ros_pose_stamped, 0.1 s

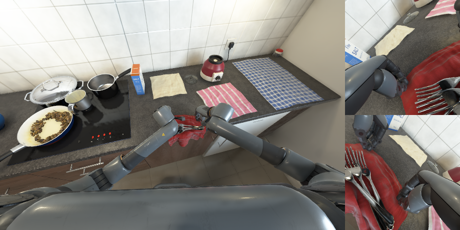R 504 -177 916, 0 0 -100, 93 37 0, 0, tips 16 46 121, 24 52 124, 6 51 124, -13 48 121. L 516 14 916, 1 0 -100, -100 -3 -1, 0, tips 16 -45 121, 24 -53 124, 6 -51 124, -13 -48 121. Base. Head -2 55. Camera 121 -2 1521, 57 -2 -82, -3 -100 0
right_pose: {position: {x: 0.5041, y: -0.1771, z: 0.9159}, orientation: {x: -0.560, y: -0.829, z: -0.002, w: 0.001}}
right_gripper: {position: 0.0000}
right_thumb: {thumb_x: 0.0155, thumb_y: 0.0457, thumb_z: 0.1213}
right_index: {index_x: 0.0239, index_y: 0.0519, index_z: 0.1242}
right_middle: {middle_x: 0.0056, middle_y: 0.0507, middle_z: 0.1242}
right_ring: {ring_x: -0.0126, ring_y: 0.0476, ring_z: 0.1209}
left_pose: {position: {x: 0.5159, y: 0.0140, z: 0.9156}, orientation: {x: -0.717, y: 0.697, z: -0.005, w: 0.003}}
left_gripper: {position: 0.0000}
left_thumb: {thumb_x: 0.0161, thumb_y: -0.0448, thumb_z: 0.1213}
left_index: {index_x: 0.0240, index_y: -0.0527, index_z: 0.1238}
left_middle: {middle_x: 0.0056, middle_y: -0.0513, middle_z: 0.1236}
left_ring: {ring_x: -0.0126, ring_y: -0.0476, ring_z: 0.1208}
base: {forward: 0.0000, left: 0.0000, turn_left: 0.000}
head: {pan: -0.033, tilt: 0.961}

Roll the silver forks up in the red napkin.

right_pose: {position: {x: 0.5038, y: -0.1777, z: 0.9140}, orientation: {x: -0.560, y: -0.828, z: 0.000, w: 0.003}}
right_gripper: {position: 0.0004}
right_thumb: {thumb_x: 0.0212, thumb_y: 0.0735, thumb_z: 0.1052}
right_index: {index_x: 0.0230, index_y: 0.0336, index_z: 0.1153}
right_middle: {middle_x: 0.0056, middle_y: 0.0413, middle_z: 0.1190}
right_ring: {ring_x: -0.0130, ring_y: 0.0474, ring_z: 0.1209}
left_pose: {position: {x: 0.5160, y: 0.0143, z: 0.9144}, orientation: {x: -0.717, y: 0.697, z: -0.003, w: 0.002}}
left_thumb: {thumb_x: 0.0214, thumb_y: -0.0731, thumb_z: 0.1049}
left_index: {index_x: 0.0230, index_y: -0.0352, index_z: 0.1151}
left_middle: {middle_x: 0.0056, middle_y: -0.0419, middle_z: 0.1189}
left_ring: {ring_x: -0.0129, ring_y: -0.0472, ring_z: 0.1207}
base: {forward: -0.0001, left: 0.0000, turn_left: 0.000}
